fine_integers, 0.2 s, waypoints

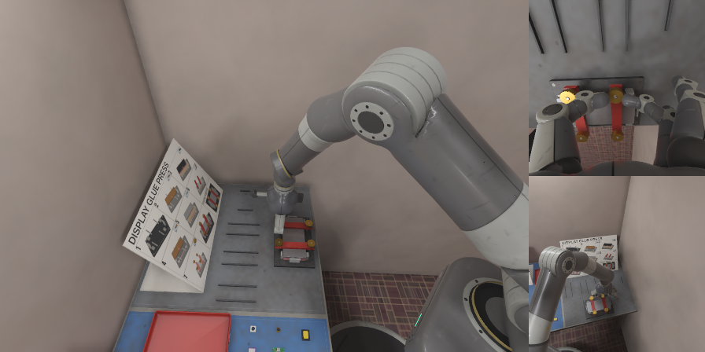R 600 -19 58, 1 0 -100, 61 -79 0, 19, tips 0 -24 158, 30 98 175, 0 18 160, -30 99 175. Base. Camera 274 421 810, 49 -53 -70, -72 -70 3
60006,-1866,5847,-29700,-10192,-121,1894,0,-2381,15811,3034,9802,17468,0,1843,15998,-3034,9874,17479,0,0,0

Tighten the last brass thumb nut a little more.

59967,-1790,5076,-31111,-4638,-76,394,0,-1085,15118,3034,9479,17589,0,-293,14801,-3034,9678,17530,-9,-1,-3
